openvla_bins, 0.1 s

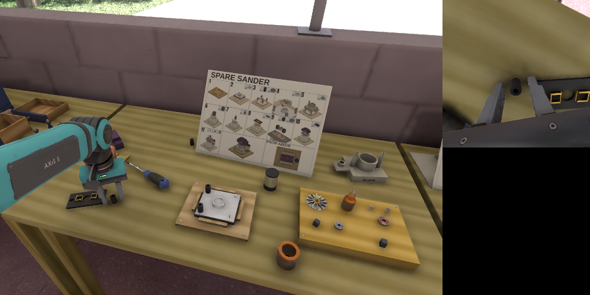R -319 146 752, -1 80 60, -94 21 -29, 36. Camera 1434, 1 -80 -60

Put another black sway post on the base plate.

128 128 128 128 128 128 0
